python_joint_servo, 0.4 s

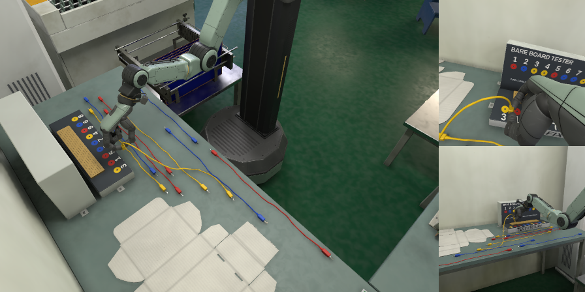R joints -7 31 81 6 -69 26, 796 149 873, 10 38 -92, 98 -20 2, 0, tips 21 42 128, 24 69 132, 8 54 76, -14 52 67. Torso joints 595. Base. Camera 999 916 1761, -41 -48 -78, -76 66 0
arm.servo_j([-0.122, 0.545, 1.408, 0.104, -1.196, 0.460])
arm.gripper.move(0.000)
arm.move_thumb(0.021, 0.042, 0.128)
arm.move_index(0.024, 0.069, 0.132)
arm.move_middle(0.008, 0.054, 0.076)
arm.move_ring(-0.014, 0.052, 0.067)
torso.move(0.595)
base.move(0.000, 0.000, 0.000)

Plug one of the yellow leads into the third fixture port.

arm.servo_j([-0.067, 0.612, 1.116, 0.369, -0.894, 0.431])
arm.move_thumb(0.027, 0.069, 0.111)
arm.move_index(0.031, 0.042, 0.110)
arm.move_ring(-0.013, 0.052, 0.067)
